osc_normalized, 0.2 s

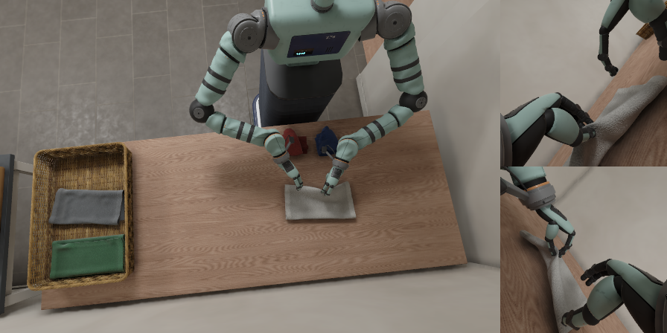R 506 -86 83, 39 18 -90, 82 38 43, 59, tips 12 4 105, 18 75 105, 3 75 105. L 557 32 68, 49 -25 -83, -75 37 -55, 2, tips 13 -31 104, 19 -45 106, 3 -46 105. Base. Camera 651 -268 1186, -20 1 -98, 9 100 -1

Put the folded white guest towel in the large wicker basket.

[0.000, 0.000, 0.000, 0.000, 0.000, 0.000, -0.47, 0.000, 0.000, 0.000, 0.000, 0.000, 0.000, 0.000, 0.000, 0.000, 0.039, -0.004, 0.062, -0.043, -0.081, -0.066, 1.00, 0.000, 0.000, 0.000, 0.000, 0.000, 0.000, 0.000, 0.000, 0.000, 0.000, 0.000, 0.000]
